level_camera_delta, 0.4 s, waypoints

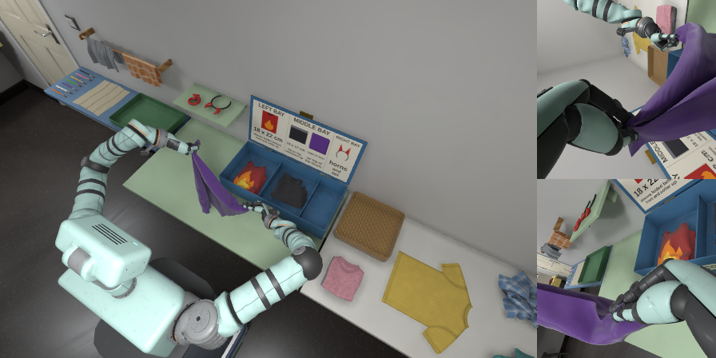R -89 1043 569, -98 -1 19, 16 47 87, 0, tips 12 38 105, 18 40 105, 3 37 105. L -266 817 691, 40 64 66, -83 -5 55, 0, tips 10 -39 102, 18 -43 105, 2 -43 104. Base. Camera 1385, 0 83 56, 100 -1 0

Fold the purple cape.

R525483501506501486500t505533481i496478487m501490494 L505505509484477502500t506476486i498519490m502508495 B500500500
